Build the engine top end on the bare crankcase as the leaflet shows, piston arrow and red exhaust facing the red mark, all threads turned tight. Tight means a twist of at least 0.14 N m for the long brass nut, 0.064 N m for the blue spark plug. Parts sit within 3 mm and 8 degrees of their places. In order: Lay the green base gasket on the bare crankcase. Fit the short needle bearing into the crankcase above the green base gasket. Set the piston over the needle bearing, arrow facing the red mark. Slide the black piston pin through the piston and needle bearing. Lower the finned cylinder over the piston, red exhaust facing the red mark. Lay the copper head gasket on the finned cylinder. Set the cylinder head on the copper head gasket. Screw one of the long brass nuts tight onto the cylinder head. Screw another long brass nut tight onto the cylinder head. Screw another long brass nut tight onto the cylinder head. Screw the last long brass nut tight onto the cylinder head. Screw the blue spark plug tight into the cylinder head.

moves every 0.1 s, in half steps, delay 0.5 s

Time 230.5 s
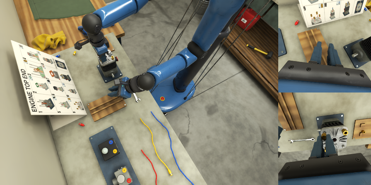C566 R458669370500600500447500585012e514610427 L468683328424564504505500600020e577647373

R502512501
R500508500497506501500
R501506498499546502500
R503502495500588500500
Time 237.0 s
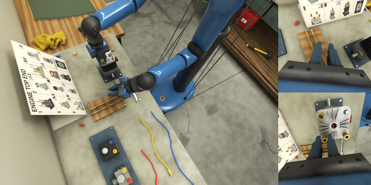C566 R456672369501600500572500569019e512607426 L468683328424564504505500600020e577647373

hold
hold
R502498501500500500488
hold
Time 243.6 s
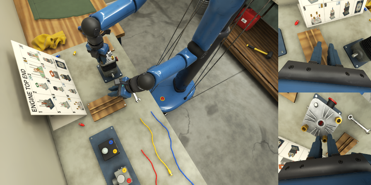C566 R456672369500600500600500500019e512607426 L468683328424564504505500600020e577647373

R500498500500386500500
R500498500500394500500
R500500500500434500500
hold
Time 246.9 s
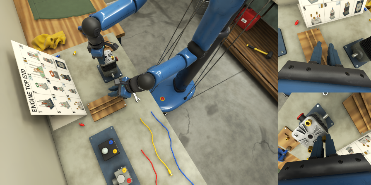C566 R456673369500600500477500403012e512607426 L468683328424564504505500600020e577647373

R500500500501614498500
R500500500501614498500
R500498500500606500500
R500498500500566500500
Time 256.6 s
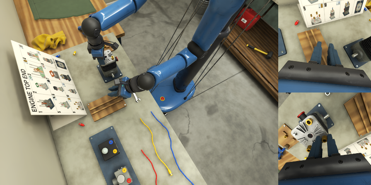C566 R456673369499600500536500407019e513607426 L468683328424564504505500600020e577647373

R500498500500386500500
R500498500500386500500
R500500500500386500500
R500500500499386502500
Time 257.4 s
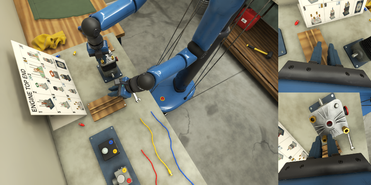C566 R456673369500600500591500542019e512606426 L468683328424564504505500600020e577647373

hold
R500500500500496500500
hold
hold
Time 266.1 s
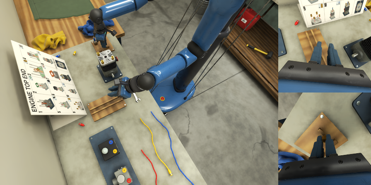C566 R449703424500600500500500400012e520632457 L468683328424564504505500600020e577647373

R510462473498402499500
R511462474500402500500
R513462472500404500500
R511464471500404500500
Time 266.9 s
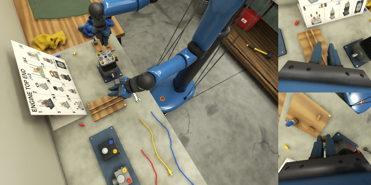C566 R454686411500600500599500490012e522631452 L468683328424564504505500600020e577647373

R514466471500402500500
R515470469500404500500
R515474465498404499500
R514478462498404499500
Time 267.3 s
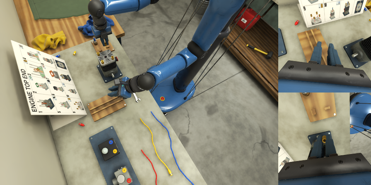C566 R456678405500600500581500559012e522629449 L468683328424564504505500600020e577647373

R514488462500408500500
R513496464500418500500
R509498478500450500500
R504500493499482502500
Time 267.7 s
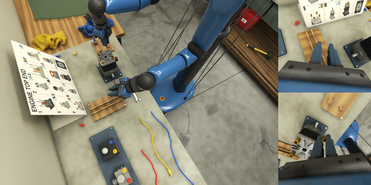C566 R460671397500600500510500599012e521627445 L468683328424564504505500600020e577647373

hold
hold
R500506500
R500512500
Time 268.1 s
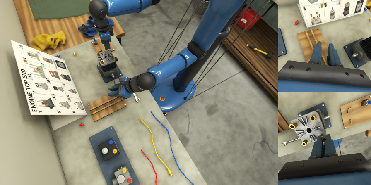C566 R462669390500600501455499589012e521625441 L468683328424564504505500600020e577647373

R500512500
R500510500500508500500
R500506500500546500500
R500502500500588500500
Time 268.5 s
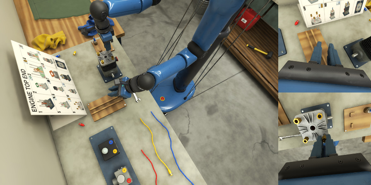C566 R462669390500600500454500589012e522626441 L468683328424564504505500600020e577647373

R500502500500606500500
R500502500500610500500
R500502500500612500500
R500502500500610500500
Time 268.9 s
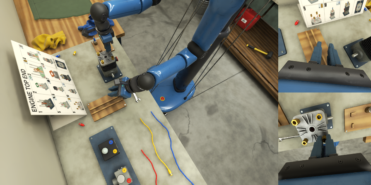C566 R462672390500600500467500595012e522626441 L468683328424564504505500600020e577647373

R500502500500610500500
R500502500500610500500
R498502499500610500500
R498502499500610500500
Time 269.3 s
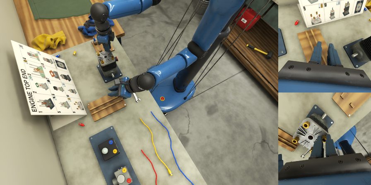C566 R462672390500600500547500588012e522626441 L468683328424564504505500600020e577647373

R498502499500610500500
R498502499500612500500
R498502499500610500500
R498502499500610500500
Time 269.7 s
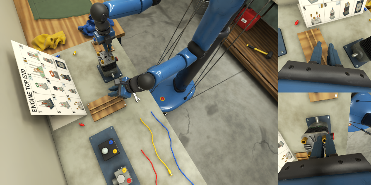C566 R462672390500600500594500534012e522626441 L468683328424564504505500600020e577647373

R498502499500610500500
R498502499500610500500
R498502499500610500500
R499502502500610500500
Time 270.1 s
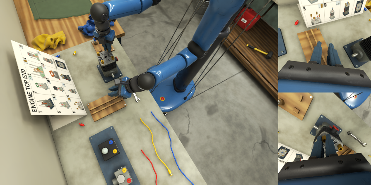C566 R462672390500600500583500444012e522626441 L468683328424564504505500600020e577647373

R499502502500610500500
R500502500500610500500
R500502500500610500500
R500502500500610500500
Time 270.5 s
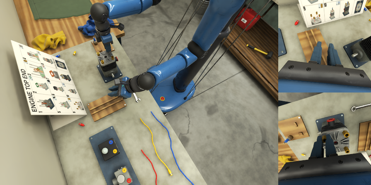C566 R462672390500600500523500403012e522626441 L468683328424564504505500600020e577647373

R500502500500610500500
R500502500500610500500
R500502500500610500500
R500502500500610500500
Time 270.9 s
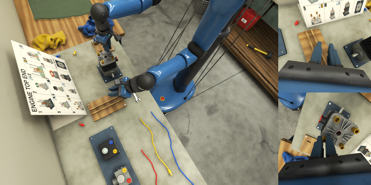C566 R462672390500600500443500418012e522626441 L468683328424564504505500600020e577647373

R500502500500610500500
R500502500500602500500
R500502500500562500500
R500502500500522500500
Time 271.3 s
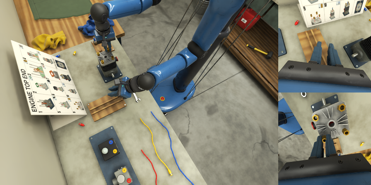C566 R462672390500600500401500488012e522626441 L468683328424564504505500600020e577647373

hold
hold
R500502500500498500510
R500502500500498500507
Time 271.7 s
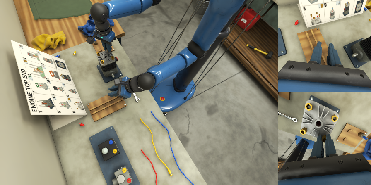C566 R462672390500600500421500562012e522626441 L468683328424564504505500600020e577647373

hold
hold
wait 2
R500498500500492500500
R500496500500452500500
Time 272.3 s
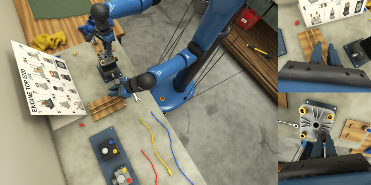C566 R462672390500600500423500563012e522626441 L468683328424564504505500600020e577647373

R500496500500408500500
R500498500500390500500
R500500500500386500500
R500500500500386500500
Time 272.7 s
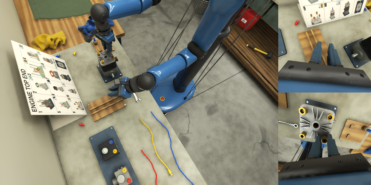C566 R462672390500600500421500561019e522626441 L468683328424564504505500600020e577647373

R500500500500386500500
R500500500498386499500
R502500501498386499500
R502498501500386500500
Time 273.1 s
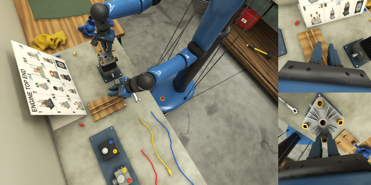C566 R462672390500600500400500500019e522626441 L468683328424564504505500600020e577647373

R500498500500386500500
R498498499500386500500
R500500500500386500500
R502500501500386500500
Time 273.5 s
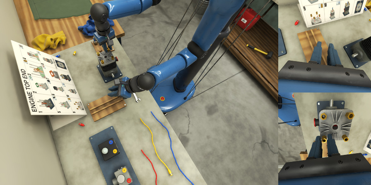C566 R462672390500600500445500416019e522626441 L468683328424564504505500600020e577647373

R502500501500386500500
R500500500499386502500
R500500500499386502500
R500500500500386500500
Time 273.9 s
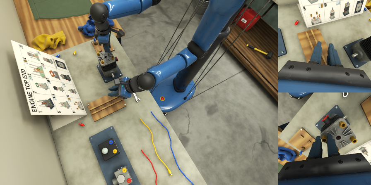C566 R462672390500600500529500404019e522626441 L468683328424564504505500600020e577647373

R500498500500386500500
R500498500500386500500
R500500500500386500500
R500500500500386500500
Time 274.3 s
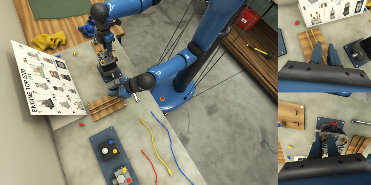C566 R462672390500600500587500451019e522626441 L468683328424564504505500600020e577647373

R502500501500386500500
R502500501500386500500
R500500500500394500500
R500498500500434500500
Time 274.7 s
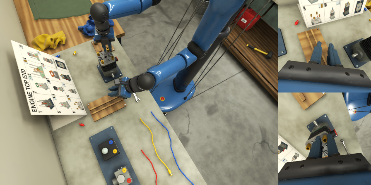C566 R462672390500600500589500545019e522626441 L468683328424564504505500600020e577647373

hold
hold
R500500500499500502500
hold
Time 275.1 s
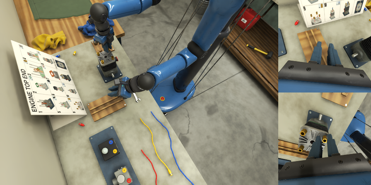C566 R462672390500600500534500594019e522626441 L468683328424564504505500600020e577647373

hold
R500500500500500500488
hold
hold
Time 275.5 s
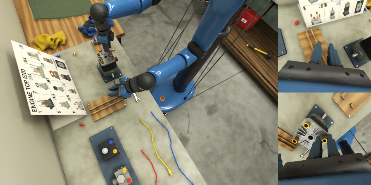C566 R462672390500600500516500599019e522626441 L468683328424564504505500600020e577647373

hold
R500498500500508500500
R500498500500548500500
R500498500500592500495
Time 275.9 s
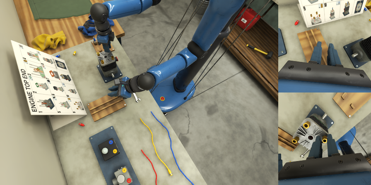C566 R462672390500600500515500599012e522626441 L468683328424564504505500600020e577647373

R500498500500612500500
R501498498500614500500
R501498498500614500500
R501498498500614500500
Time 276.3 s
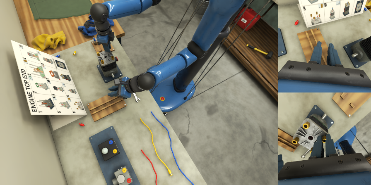C566 R462672390500600500531500595012e522626441 L468683328424564504505500600020e577647373

R500498500500614500500
R498498499500614500500
R498498499500614500500
R498498499500614500500
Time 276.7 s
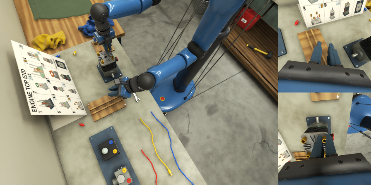C566 R462672390500600500596500528012e522626441 L468683328424564504505500600020e577647373

R498498499500614500500
R498498499500614500500
R498498499500614500500
R498498499500614500500
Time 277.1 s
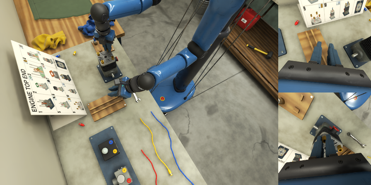C566 R462672390500600500589500454012e522626441 L468683328424564504505500600020e577647373

R498498499500614500500
R497498501500614500500
R497498501500614500500
R497498501500614500500
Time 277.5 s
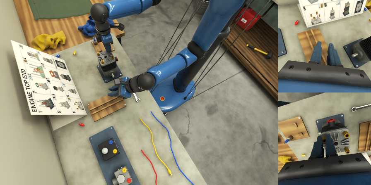C566 R463672390500600500512500401012e522626441 L468683328424564504505500600020e577647373

R497498501502614501500
R497498501502614501500
R499498502500614500500
R499498502500616500500
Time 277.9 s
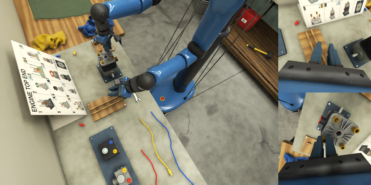C566 R463672390500600500440500420012e522626441 L468683328424564504505500600020e577647373

R499498502502614501500
R499498502500606500500
R499498502500566500500
R499498502500524500500
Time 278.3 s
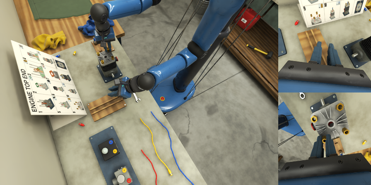C566 R462672389500600500400500495012e522626441 L468683328424564504505500600020e577647373

hold
hold
R500498500500498500510
R500498500502498501507
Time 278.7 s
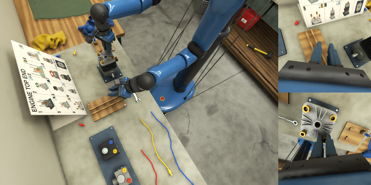C566 R462672390500600500421500562012e522626441 L468683328424564504505500600020e577647373

hold
R499498502500500500500
R502500501500492500500
R502500501500452500500
R502500501500408500500
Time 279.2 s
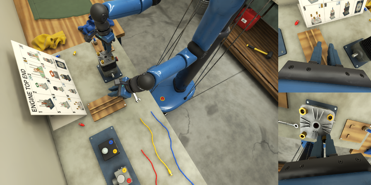C566 R462672390500600500422500563016e522626441 L468683328424564504505500600020e577647373

R500500500500390500500
R500500500500388500500
R500500500500386500500
R502500501500384500500
